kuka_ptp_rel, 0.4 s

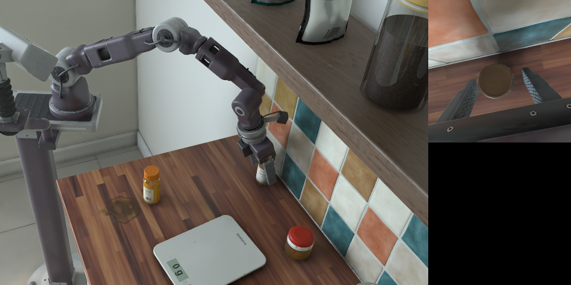R joints 18 56 -12 60 31 54 -63, 647 -204 44, 32 14 -94, 40 -92 0, 76. Camera 399 -1158 952, 8 76 -65, 100 -4 8

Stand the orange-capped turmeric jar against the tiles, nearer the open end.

PTP_REL {A1 5.16, A2 -11.12, A3 -0.19, A4 16.06, A5 1.35, A6 -2.25, A7 -9.81}
